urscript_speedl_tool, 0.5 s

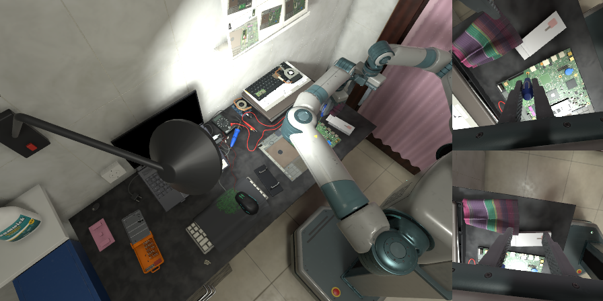R 545 984 785, 0 100 0, 64 0 -77, 60. L 409 1016 743, 0 100 0, 33 0 -94, 19. Base. Camera 1131, -5 88 47, 100 5 0

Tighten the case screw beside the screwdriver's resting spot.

speedl(in_tool([0.000, 0.000, 0.000, 0.00, 0.00, 0.00]), a=5) # right
rq_move(135) # right
speedl(in_tool([-0.001, 0.004, 0.000, 0.00, 0.01, 2.12]), a=5) # left
rq_move(255) # left
set_base([0.000, 0.000, 0.000])
